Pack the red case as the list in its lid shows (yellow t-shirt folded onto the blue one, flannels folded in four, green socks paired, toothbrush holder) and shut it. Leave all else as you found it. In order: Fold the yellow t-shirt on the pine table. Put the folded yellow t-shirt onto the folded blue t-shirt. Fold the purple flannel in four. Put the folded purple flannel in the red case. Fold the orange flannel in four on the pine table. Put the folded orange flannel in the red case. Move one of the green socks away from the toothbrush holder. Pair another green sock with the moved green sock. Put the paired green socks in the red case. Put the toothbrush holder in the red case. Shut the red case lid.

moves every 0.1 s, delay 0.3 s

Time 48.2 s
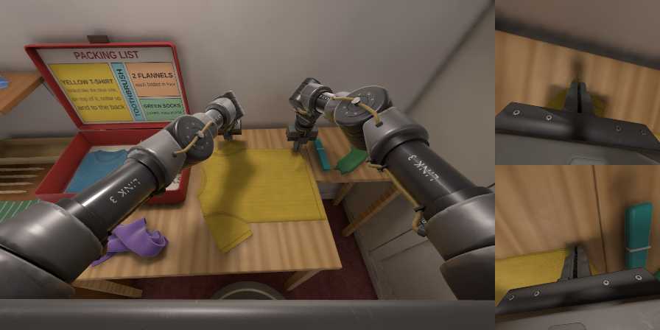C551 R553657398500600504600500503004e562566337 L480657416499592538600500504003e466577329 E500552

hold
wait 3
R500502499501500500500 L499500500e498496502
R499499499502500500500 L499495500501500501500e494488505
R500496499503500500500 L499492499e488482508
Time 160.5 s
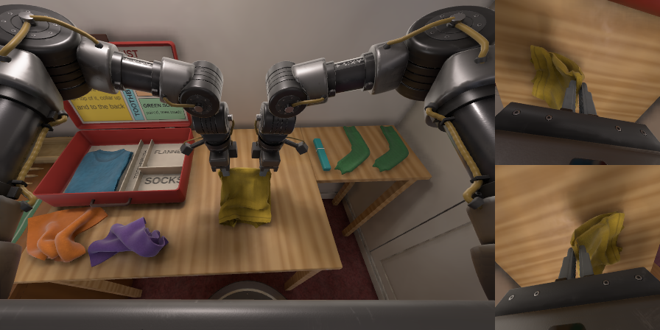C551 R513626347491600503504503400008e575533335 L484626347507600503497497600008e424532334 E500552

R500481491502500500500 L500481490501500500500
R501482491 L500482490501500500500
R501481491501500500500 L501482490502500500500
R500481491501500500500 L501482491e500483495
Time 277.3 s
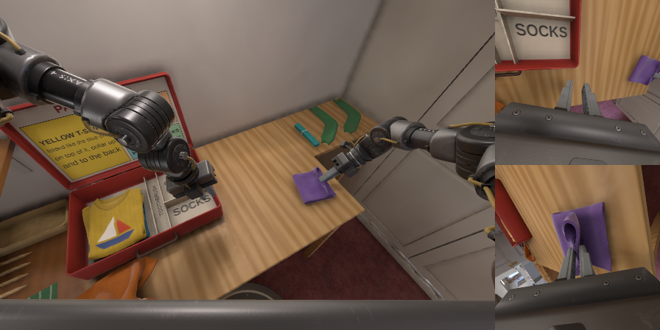C551 R574664363433572482570569519009e618573319 L473627326523597512593475527018e404531329 E500552

hold
hold
hold
R501500500500500498504
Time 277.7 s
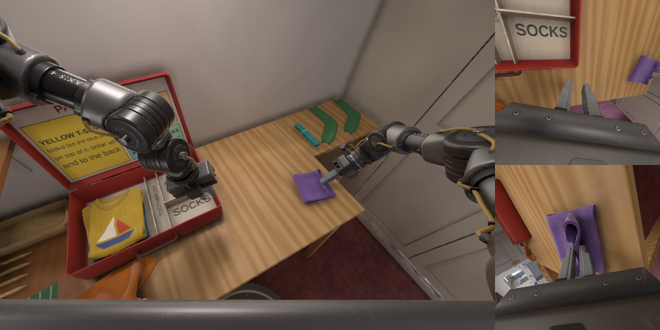C551 R574666363432571481568571519009e616576320 L473627326523597512593475527018e404531329 E500552

R503500501501501496509
R504499501501501495500
R503499501501500495504
R503499501501500495500
R502500500501500495504
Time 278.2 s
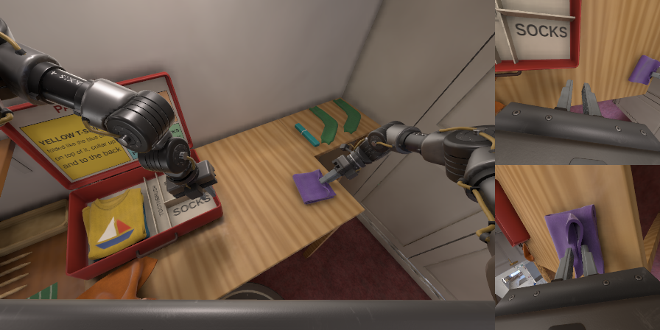C551 R575666363434573482571568519018e617574320 L473628326523597512593475527018e404531329 E500552

R501500500501500496500
R500500500501500496500
R501500501501500497500
hold
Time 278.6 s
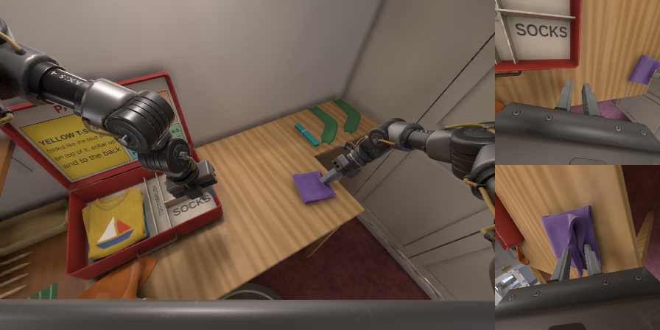C551 R576666363439578483575563520026e618572320 L473628326523597512593475527018e404531329 E500552

R502499500
R504497500
R507495501
R509494502
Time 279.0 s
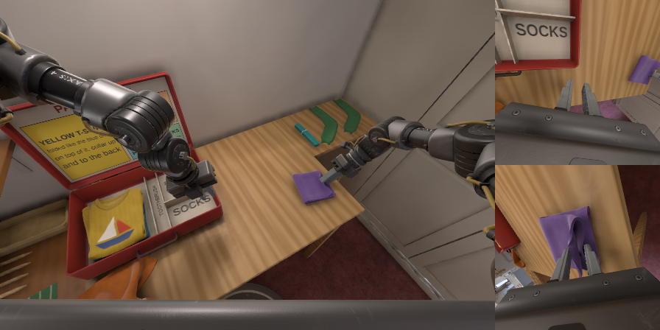C551 R577666364442580484577560520026e618571320 L473627326523597512593475527018e404531329 E500552

R511492503
R511490503
R510490503
R508490502
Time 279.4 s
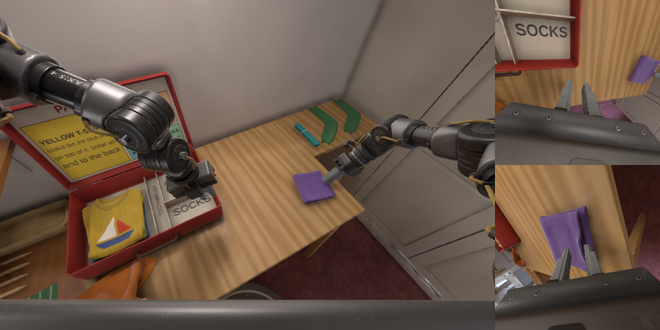C551 R580664364442580484577560520026e619569320 L473627327523597512593475527018e404531329 E500552

R505488501501500498500
R504486501502500495500
R503485500501500494500
R501485501501500495500
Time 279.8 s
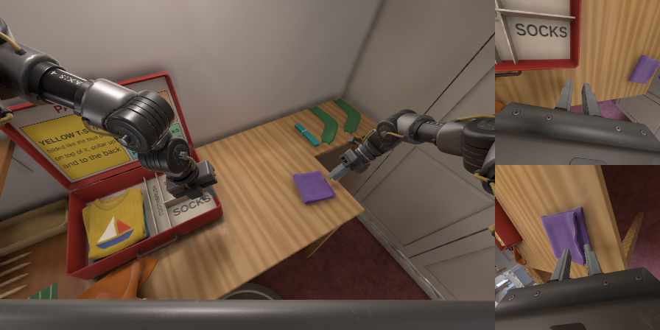C551 R584660365442580484577560520026e620566319 L473627326523597512593475527018e404531329 E500552

R500490500501500496500
hold
hold
hold
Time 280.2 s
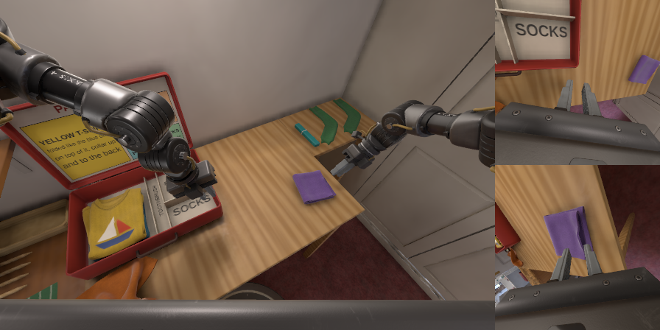C551 R585654366448584486582553522026e623560319 L473627327523597512593474527018e404531329 E500552

hold
R489500498501500495503
R479500496502500491507
R474499496503500488500
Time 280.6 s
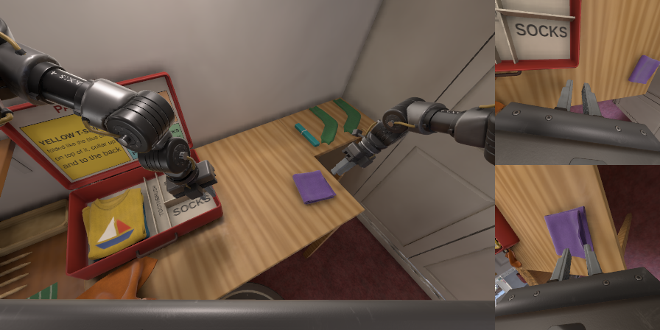C551 R584654366449585486582553522026e623560318 L473627326523597512593475527018e404531329 E500552

R476500496503500488503
R477501496504500488500
R479501496503500488504e485490511
R480501496503500488500
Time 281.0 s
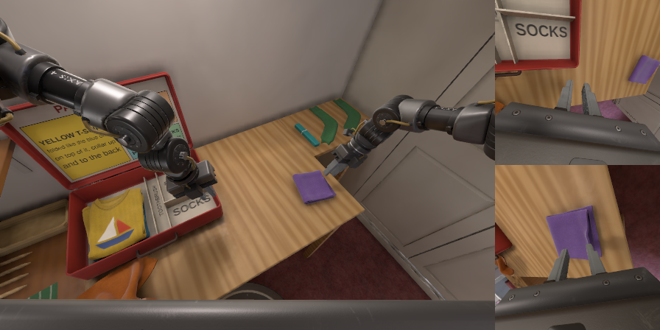C551 R575654364463592490589539523036e621557320 L473627327523597512593475527018e404531329 E500552

R480502496503499488503
R482502496503499488500
R484502495503500487504
R486503496503500487500
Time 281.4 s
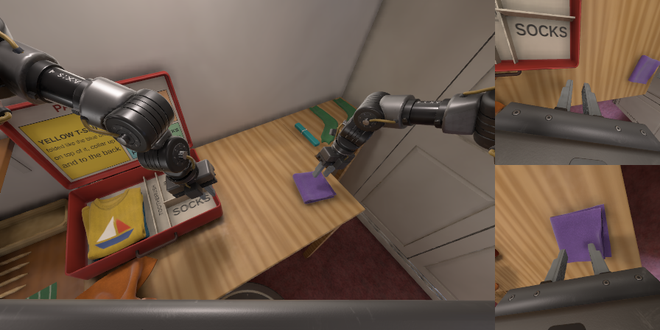C551 R567654362479598495594522525043e614553324 L473627327523597512593475527018e404531329 E500552

R487503496503500488503
R489503496503500488500
R490503496503500488500
R491506496503500490500
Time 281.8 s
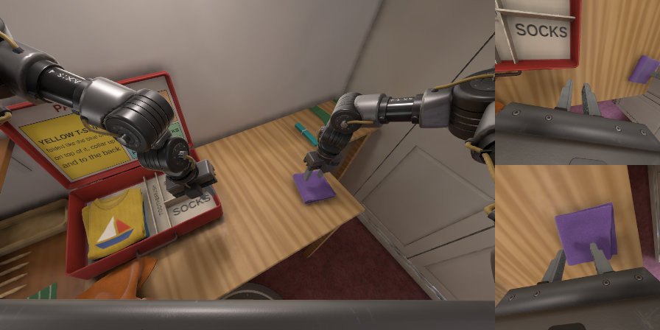C551 R561655361497600499597503526050e603552330 L473627326523597512593475527018e404531329 E500552

R492509496502500493505
R493512496502500495500
R495514497501500495500
R496514497501500494500
